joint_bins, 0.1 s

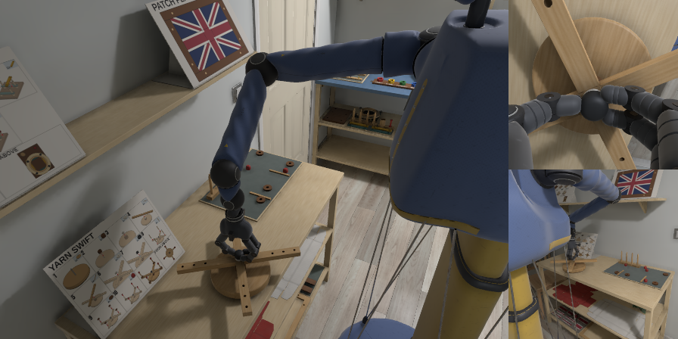R joints 83 4 -114 93 -66 -8 1, 631 147 99, -1 -1 -100, -100 4 1, 21, tips 0 -24 157, 15 17 160, -15 21 160. Torso joints 941. Base. Camera 282 994 1112, 25 -78 -58, -96 -28 -4

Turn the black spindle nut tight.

124 129 133 128 123 125 165 9 128 128 128 128 128 128 128 128 128 127 128 128 128
